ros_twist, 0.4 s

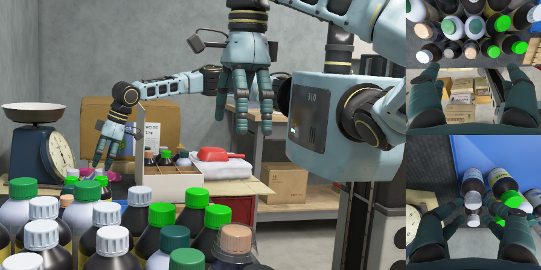R 598 -351 903, 31 1 -95, -3 100 1, 33, tips 19 -24 131, 19 24 131, -19 24 131, -19 -24 131. L 372 289 1137, 0 0 -100, 0 -100 0, 112, tips 19 66 131, 19 -66 131, -19 -66 131, -19 66 131. Base. Camera 570 913 1226, -21 -96 -18, -98 21 6

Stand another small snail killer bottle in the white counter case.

right_twist: {linear: {x: -0.002, y: -0.002, z: -0.068}, angular: {x: 0.00, y: 0.00, z: 0.02}}
right_gripper: {position: 0.021}
right_thumb: {thumb_x: 0.000, thumb_y: 0.017, thumb_z: 0.000}
right_index: {index_x: 0.000, index_y: -0.016, index_z: 0.000}
right_middle: {middle_x: 0.000, middle_y: -0.016, middle_z: 0.000}
right_ring: {ring_x: 0.000, ring_y: 0.020, ring_z: 0.000}
left_twist: {linear: {x: 0.000, y: 0.000, z: 0.000}, angular: {x: 0.00, y: 0.00, z: 0.00}}
left_gripper: {position: 0.112}
left_thumb: {thumb_x: 0.000, thumb_y: 0.000, thumb_z: 0.000}
left_index: {index_x: 0.000, index_y: 0.000, index_z: 0.000}
left_middle: {middle_x: 0.000, middle_y: 0.000, middle_z: 0.000}
left_ring: {ring_x: 0.000, ring_y: 0.000, ring_z: 0.000}
cmd_vel: {linear: {x: 0.000, y: 0.000}, angular: {z: 0.000}}
